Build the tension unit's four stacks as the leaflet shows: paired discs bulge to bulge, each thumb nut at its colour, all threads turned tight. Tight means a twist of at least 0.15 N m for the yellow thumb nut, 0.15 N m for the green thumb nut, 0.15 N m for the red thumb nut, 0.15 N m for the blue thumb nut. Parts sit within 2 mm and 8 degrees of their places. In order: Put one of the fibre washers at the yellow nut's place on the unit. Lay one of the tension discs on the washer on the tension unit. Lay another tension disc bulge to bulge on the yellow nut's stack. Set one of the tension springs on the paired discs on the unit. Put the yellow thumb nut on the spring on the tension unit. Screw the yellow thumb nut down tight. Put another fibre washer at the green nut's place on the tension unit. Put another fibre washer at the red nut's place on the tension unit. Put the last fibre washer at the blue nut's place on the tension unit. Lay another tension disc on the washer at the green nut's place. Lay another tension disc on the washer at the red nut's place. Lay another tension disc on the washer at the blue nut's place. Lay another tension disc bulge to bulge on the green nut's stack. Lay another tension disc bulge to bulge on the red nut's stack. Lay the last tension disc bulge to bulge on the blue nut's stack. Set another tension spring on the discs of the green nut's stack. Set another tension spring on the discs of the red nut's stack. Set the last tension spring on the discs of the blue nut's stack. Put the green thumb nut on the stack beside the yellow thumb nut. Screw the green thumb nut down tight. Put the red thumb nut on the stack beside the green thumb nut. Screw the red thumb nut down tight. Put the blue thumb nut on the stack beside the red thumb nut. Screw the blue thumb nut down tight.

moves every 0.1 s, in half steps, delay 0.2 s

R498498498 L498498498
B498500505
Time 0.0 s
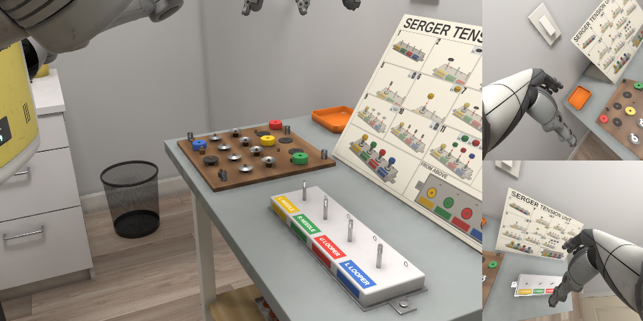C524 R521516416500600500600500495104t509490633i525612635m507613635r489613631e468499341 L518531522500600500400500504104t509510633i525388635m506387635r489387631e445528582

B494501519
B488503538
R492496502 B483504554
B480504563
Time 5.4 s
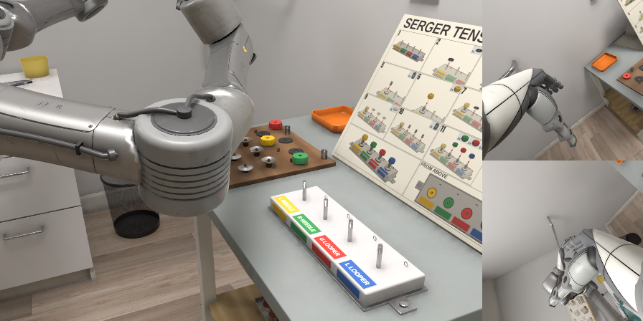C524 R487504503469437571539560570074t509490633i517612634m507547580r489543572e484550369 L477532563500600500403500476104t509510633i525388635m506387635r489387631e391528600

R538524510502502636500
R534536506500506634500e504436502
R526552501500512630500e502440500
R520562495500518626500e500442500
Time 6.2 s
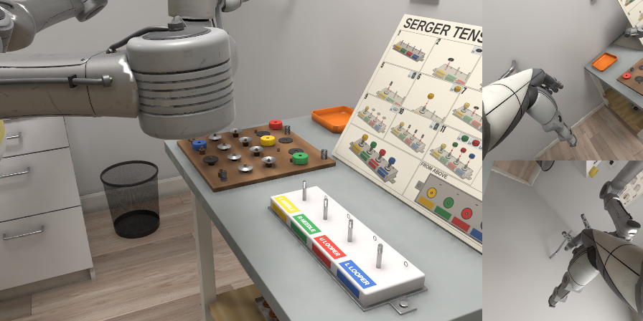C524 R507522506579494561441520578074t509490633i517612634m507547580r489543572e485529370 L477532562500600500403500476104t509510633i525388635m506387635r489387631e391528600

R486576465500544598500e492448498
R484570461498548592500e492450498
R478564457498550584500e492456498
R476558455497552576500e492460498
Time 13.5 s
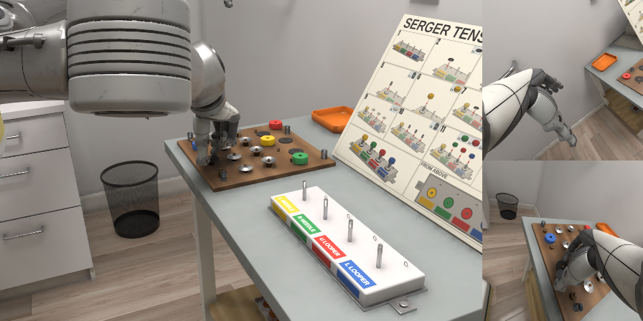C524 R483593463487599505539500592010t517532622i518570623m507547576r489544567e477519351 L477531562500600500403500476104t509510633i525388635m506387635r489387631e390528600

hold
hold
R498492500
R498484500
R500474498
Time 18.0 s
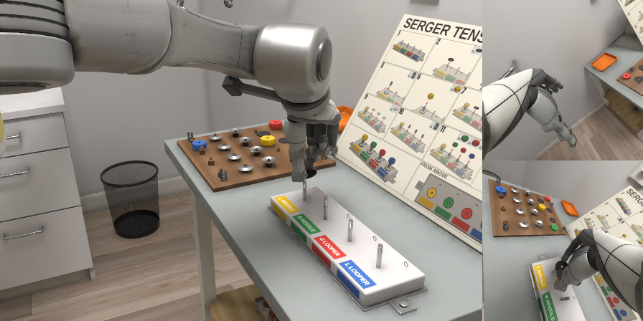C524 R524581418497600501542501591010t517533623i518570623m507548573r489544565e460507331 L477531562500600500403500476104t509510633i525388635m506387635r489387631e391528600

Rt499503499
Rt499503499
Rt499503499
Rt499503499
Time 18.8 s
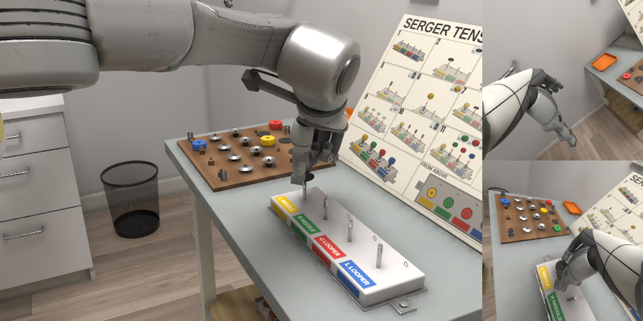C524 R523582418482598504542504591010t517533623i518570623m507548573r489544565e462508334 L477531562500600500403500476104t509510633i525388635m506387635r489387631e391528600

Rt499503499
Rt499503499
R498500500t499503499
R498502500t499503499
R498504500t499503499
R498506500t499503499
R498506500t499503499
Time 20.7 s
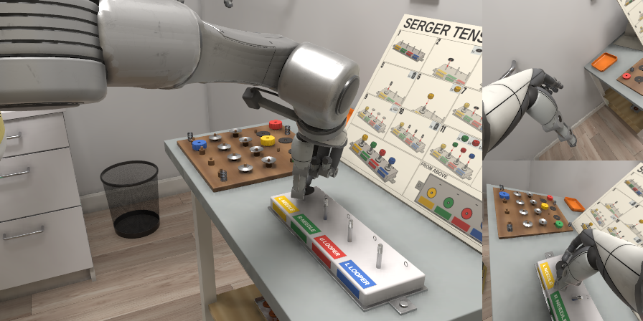C524 R523588419482598504542504591010t517533622i518571623m507548573r489544565e464511334 L477531562500600500403500476104t509510633i525388635m506387635r489387631e391528600

R498514500t499503499
R498510500t499503499
Rt499503499
Rt499503499
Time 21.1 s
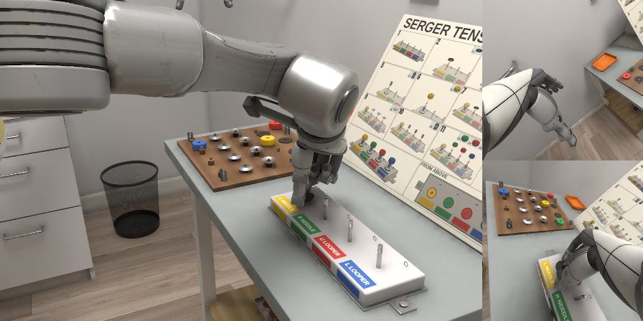C524 R523591419482598504542504591010t517533622i518571623m507548573r489544565e464512334 L477531562500600500403500476104t509510633i525388635m506387635r489387631e391528600

Rt499503499
Rt499503499
Rt499501500i500499500
Rt500501500i500499500
Rt500499500i500501500
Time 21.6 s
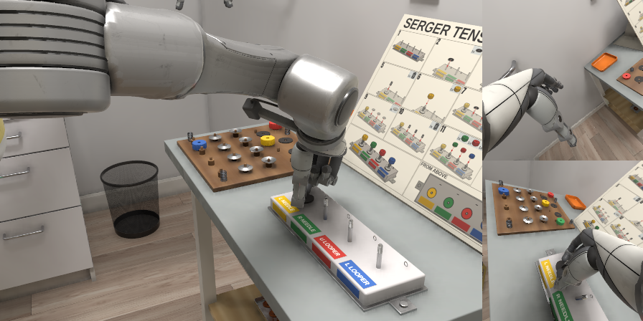C524 R523591419482598504542504591010t517533622i518570623m507548573r489544565e464512334 L477531562500600500403500476104t509510633i525388635m506387635r489387631e391528600

hold
Rt500498500i500502500
Rt499495500i499504500m500500503r500500502
Rt499494500i499505500m500499505r500499504
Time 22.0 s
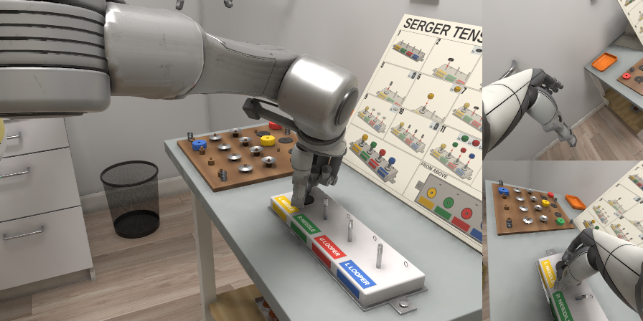C524 R523591419482598504542504591011t517532623i518571623m507548573r489544565e464512334 L477531562500600500403500476104t509510633i525388635m506387635r489387631e391528600

Rm500499505r500499504
Ri500501500r500500503
Rm500500502r500500502
hold
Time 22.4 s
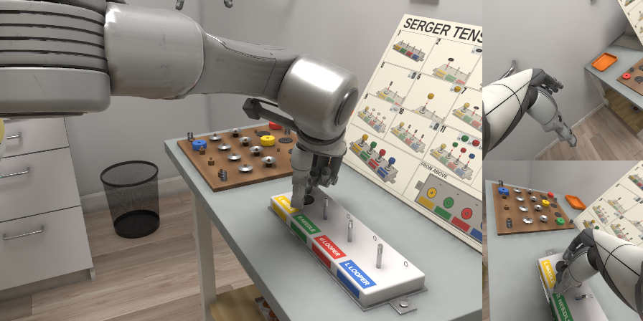C524 R523591419482598504542504591018t516527623i517576624m507547577r489544568e464512334 L477531562500600500403500476104t509510633i525388635m506387635r489387631e391528600

R498496500r500500501
R498488500
R498474498
R498460498e496482502
R496450500
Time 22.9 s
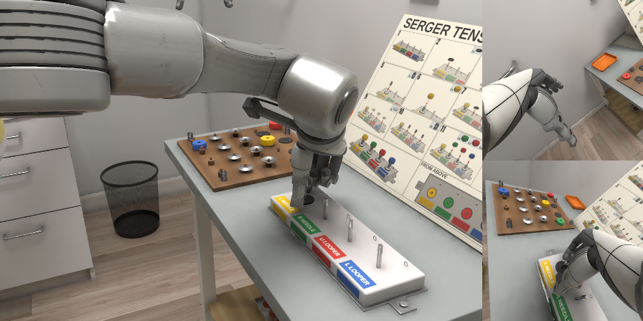C524 R523590419482598504542504591019t516526623i517576623m507547580r489544571e464512334 L477531562500600500403500476104t509510633i525388635m506387635r489387631e391528600

R492446508
R487450519500500496500
R474464537498500494500
R459484560498500490500
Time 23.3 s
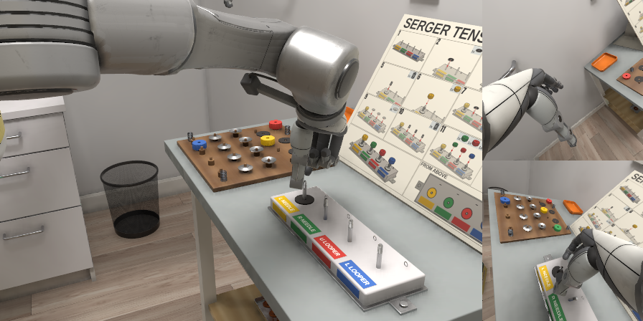C524 R522581419483598504542504591020t516526623i517576623m507547580r489544571e462508334 L477531562500600500403500476104t509510633i525388635m506387635r489387631e391528600

R446504580497500488500e515476529
R438518593497500488500
R436524595497500488500
R440530587497500488500
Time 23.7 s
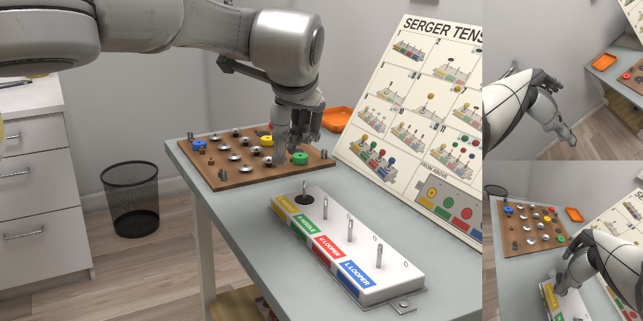C524 R516578430489599502542503591020t516526623i517576623m507547580r489544571e463504336 L477531562500600500403500476104t509510633i525388635m506387635r489387631e391528600

R447530572500500490500
R459528558502500492500
R472524541502500494500
R483524523500500496500
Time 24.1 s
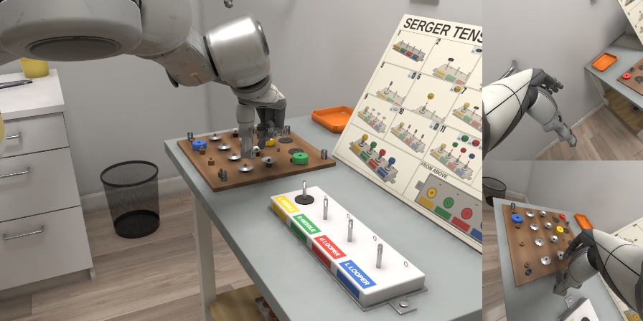C524 R504583448496600499542502591020t516526623i517576623m507547580r489544571e470504345 L477532562500600500403500476104t509510633i525388635m506387635r489387631e391528600

R490518508
R496510500502500498500
hold
hold
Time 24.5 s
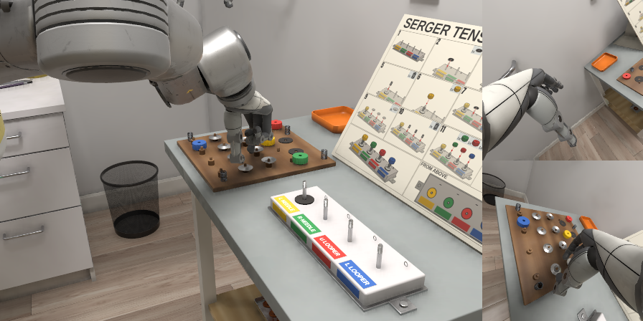C524 R500588454500600499542501591020t516526623i517576623m507547580r489544571e473510348 L477532562500600500403500476104t509510633i525388635m506387635r489387631e391528600

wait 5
R500498498
hold
hold
hold
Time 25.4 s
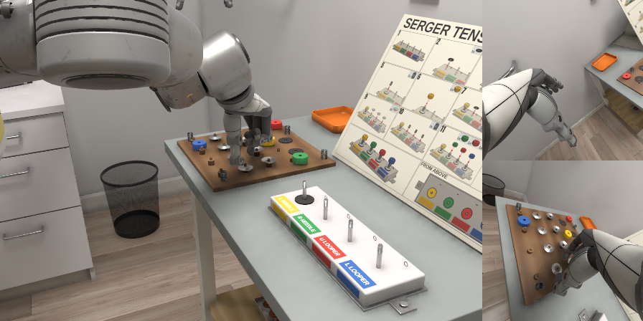C524 R501589454500600500542500591020t516526623i517576623m507547580r489544571e473511348 L477531562500600500403500476104t509510633i525388635m506387635r489387631e390528600

R498510498
R498522496
R498526496
R500520498
R498510500
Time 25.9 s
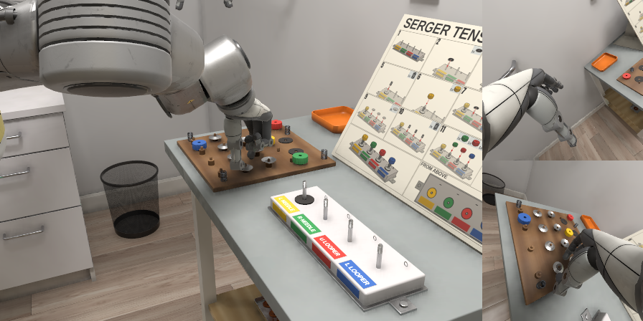C524 R500592454500600500542500591020t516526623i517576623m507547580r489544571e474513348 L477531562500600500403500476104t509510633i525388635m506387635r489387631e390528600

hold
R498498498
hold
Rt500502500i500498500
R496500500t501505500i501495500
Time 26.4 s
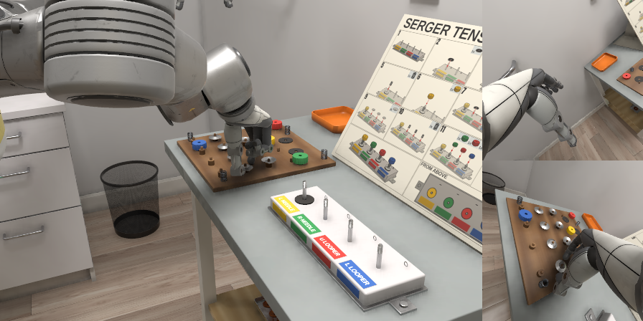C524 R501594454500600500542500591020t516526623i517576623m507547580r489544571e474515348 L477531562500600500403500476104t509510633i525388635m506387635r489387631e390528600

Rt501505500
R496498500t501505500i501495500
Rt501505500i500495500
Rt501506500i500495500
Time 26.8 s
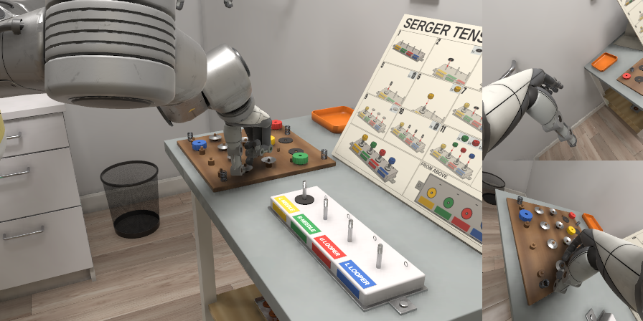C524 R500594454500600500542500591013t516530623i518571624m507547580r489544571e474515348 L477531562500600500403500476104t509510633i525388635m506387635r489387631e390528600

Rt500503499i500498499
Rt500504498i501497498m500500497r500500497
Rt500503498
Rt501505499i501495499m500500496r500500497
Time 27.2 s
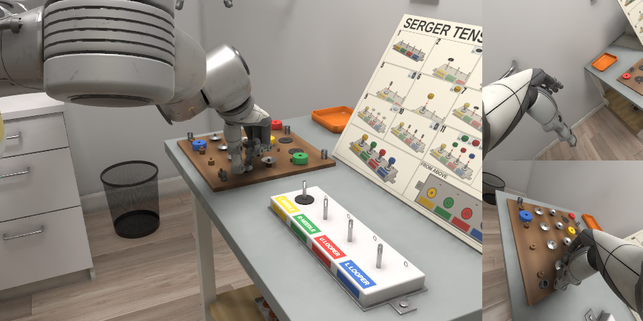C524 R500593454500600500542500591008t517534622i518569623m507547580r489544571e474515348 L477531562500600500403500476104t509510633i525388635m506387635r489387631e390528600

Rm500500497r500500497
Rm500500497r500500497
R498494498m500500497r500500497
R498488498
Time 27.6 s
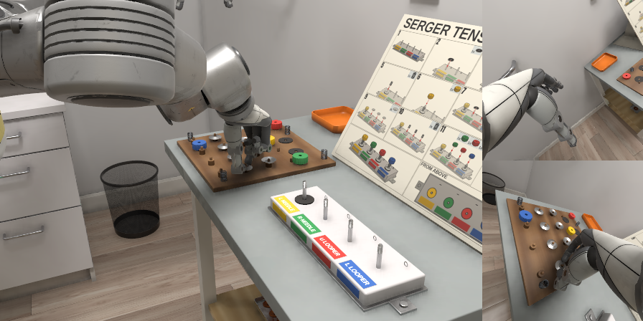C524 R500593454500600500542500591008t517534622i519568624m507547575r489544567e474515348 L477531562500600500403500476104t509510633i525388635m506387635r489387631e390528600

R498480498m500500497r500501497
R498474498
R504466490e490466498
R513462477498500500500m500501499r500501499
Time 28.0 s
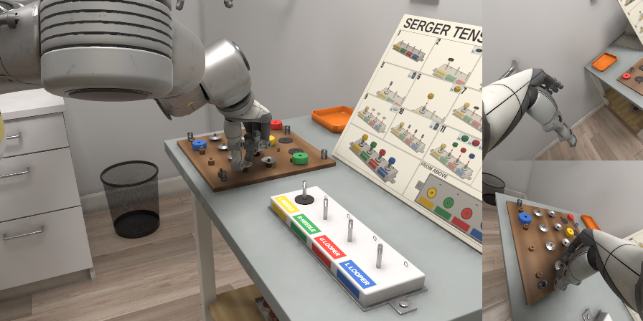C524 R500591454500600500542500591007t517534622i519568624m507547571r489544563e474513348 L477532562500600500403500476104t509510633i525388635m506387635r489387631e390528600

R526460457498500498500
R535462440
R549464422498500496500
R556466411498500496500
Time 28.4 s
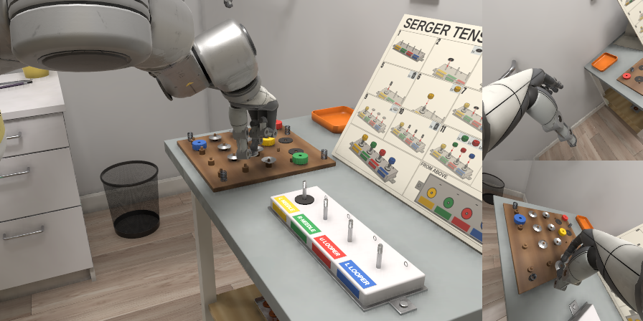C524 R503585450501600499542500591008t517534622i519568624m507548570r489545562e470506345 L477532563500600500403500476104t509510633i525388635m506387635r489387631e391528600

R556474409498500496500
R554484414498500496500e471490469
R547492424e479496479
R539500436498500496500e487502485
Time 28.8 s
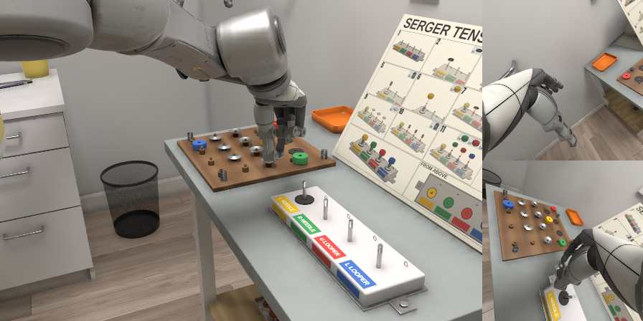C524 R515578431503600499542500591008t517534622i519568624m507548570r489546562e462502336 L477531562500600500403500476104t509510633i525388635m506387635r489387631e391528600

R526510457
R517518473498500498500
R505520488
R500518496
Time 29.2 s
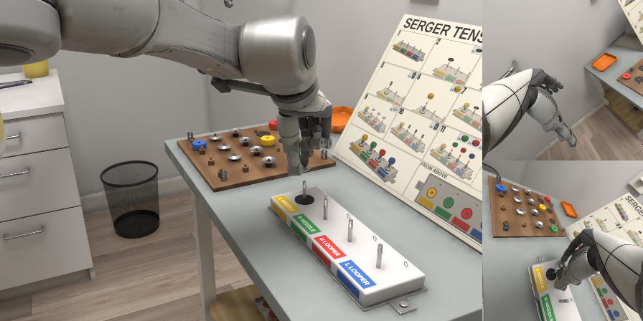C524 R523579419505600498542500591008t517534622i519568624m507548570r489546562e458501332 L477531562500600500403500476104t509510633i525388635m506387635r489387631e390528600

R498510500
hold
hold
hold
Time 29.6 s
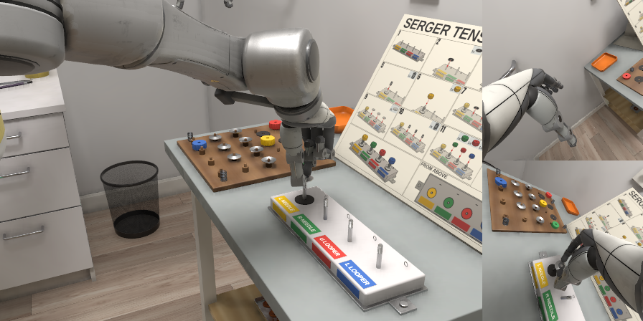C524 R523582418505600497542500591008t517534622i519568624m507548570r489546562e459503332 L477531562500600500403500476104t509510633i525388635m506387635r489387631e390528600

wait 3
R498504500504498494500
R498508500506498492500
R498508498
R498506498502500498500
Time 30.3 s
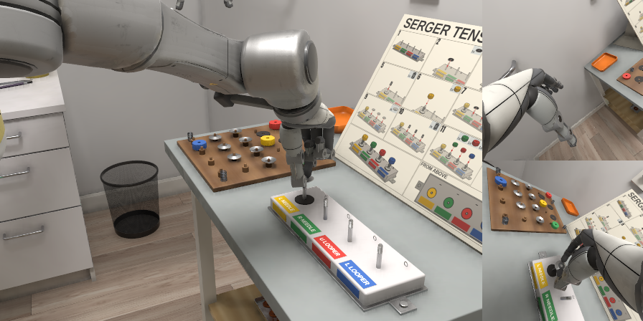C524 R524583418508600499541498591008t517534622i519568624m507548570r489546562e458503331 L477531562500600500403500476104t509510633i525388635m506387635r489387631e390528600

R498506500
R496508500
R496510500
R496510500
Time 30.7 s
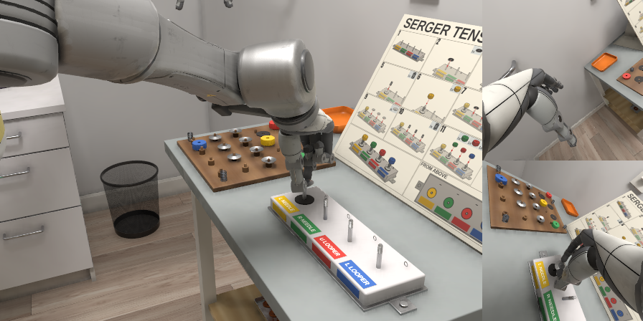C524 R524585418509600500541496591008t517534622i519568624m507548570r489546562e458505330 L477531562500600500403500476104t509510633i525388635m506387635r489387631e390528600

R498510500
R498510500
R498508500
R498506500
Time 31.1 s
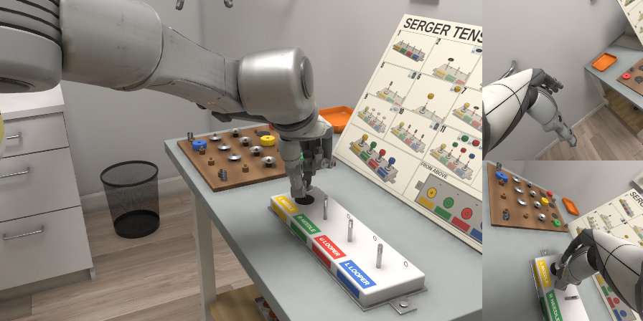C524 R524587418509600500541496591008t517534622i519568624m507548570r489546562e459506330 L477531562500600500403500476104t509510633i525388635m506387635r489387631e390528600

R498506500
R500508498
R498510498
R498512500
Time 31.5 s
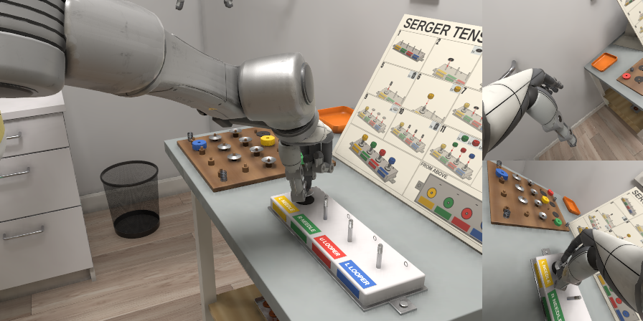C524 R524588418509600500541496591008t517534622i519568624m507548570r489546562e459507330 L477531562500600500403500476104t509510633i525388635m506387635r489387631e390528600

hold
hold
hold
Ri500494497
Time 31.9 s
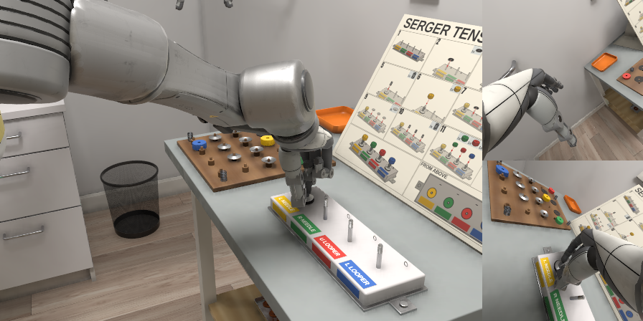C524 R524591418509600500541496591008t517534622i519568624m507548570r489546562e460508331 L477531562500600500403500476104t509510633i525388635m506387635r489387631e390528600

hold
hold
hold
hold
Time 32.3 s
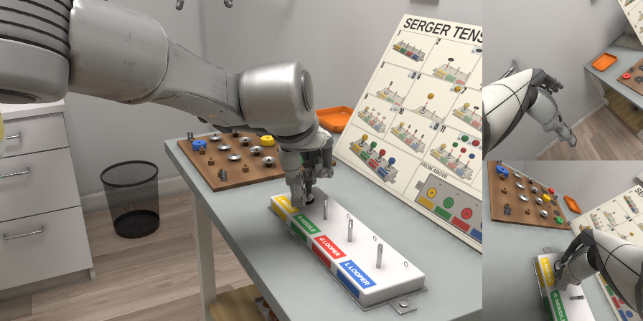C524 R524591418509600500541496591008t517534622i518568624m507548570r489546562e460508331 L477531562500600500403500476104t509510633i525388635m506387635r489387631e390528600

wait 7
Rt502505499i501495498
Rt501502499i501498499
Rt500499500i500501500
hold
hold
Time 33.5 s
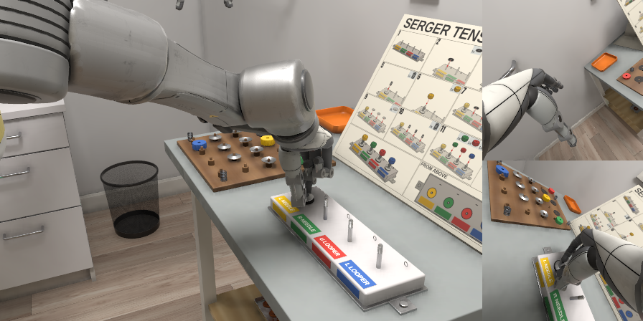C524 R524591418509600500541496591008t517534622i518568624m507548570r489546562e460508331 L477531562500600500403500476104t509510633i525388635m506387635r489387631e390528600

Rt500498500i500501500
Rt500498500i500502500
Rt499494500i499505500m500500502r500499501
Rt499494500i499506500m500499506r500499505
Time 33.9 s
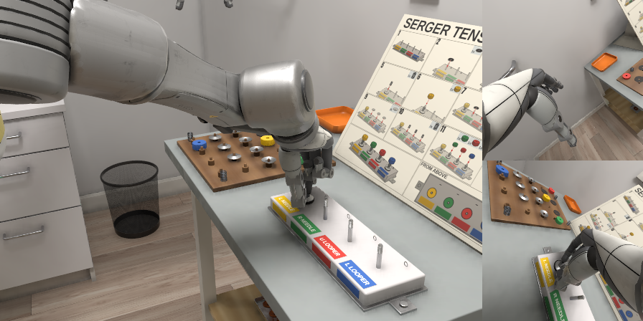C524 R524591418509600500541496591009t517533622i518569624m507548570r489546562e460508331 L477531562500600500403500476104t509510633i525388635m506387635r489387631e390528600

Rm500500506r500499506
Rm500500506r500499506
Rm500500504r500499504
Rm500500503r500499503
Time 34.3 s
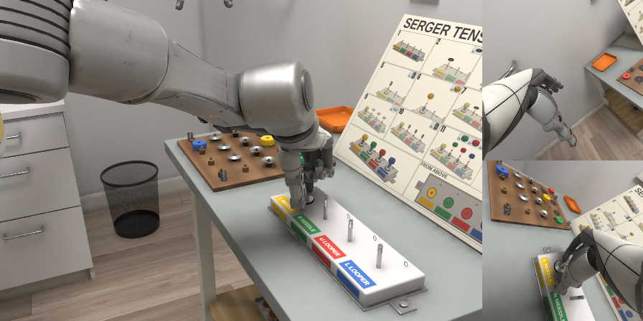C524 R524591418509600500541496591018t516527622i517575624m507547575r489544566e460508331 L477531562500600500403500476104t509510633i525388635m506387635r489387631e390528600

Rm500500502r500500502
hold
R498488498
R498474498
R498458500e494478502
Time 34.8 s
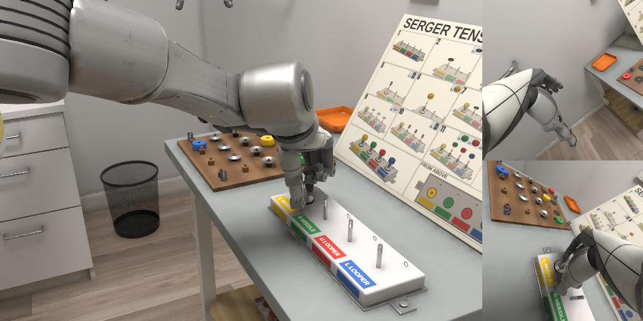C524 R524591418509600500541496591019t516526622i517576624m507547580r489543571e460508331 L477531562500600500403500476104t509510633i525388635m506387635r489387631e390528600

R496450500e492476502
R494448510e496478506
R491454524500502502500e505482514
R484470549500506504500e519486527
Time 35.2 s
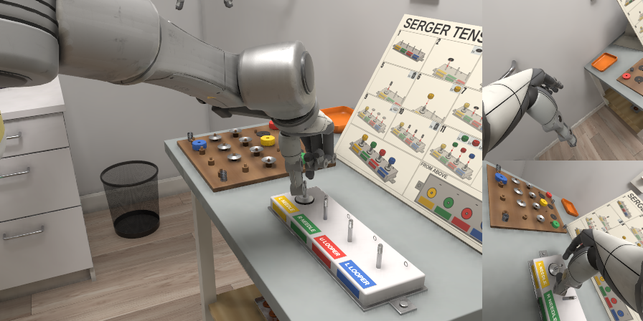C524 R524585418509600500541496591019t516526622i517576624m507547580r489543571e458504330 L477531562500600500403500476104t509510633i525388635m506387635r489387631e390528600

R475490573500508504500e534494541
R470508595500508506500e546504552
R467518606500508506500e555514564
R467526604500508506500e555520566
